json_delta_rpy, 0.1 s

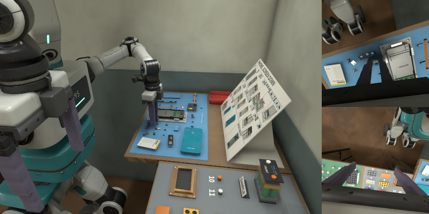R 292 -330 285, 0 0 -100, 0 100 0, 128. L 353 249 20, 0 0 -100, 19 98 0, 22. Base. Camera 522 -582 568, -14 86 -49, 99 14 -3

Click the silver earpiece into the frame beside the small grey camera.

{"left": {"position": {"x": 0.3, "y": 0.3, "z": -2.3}}}
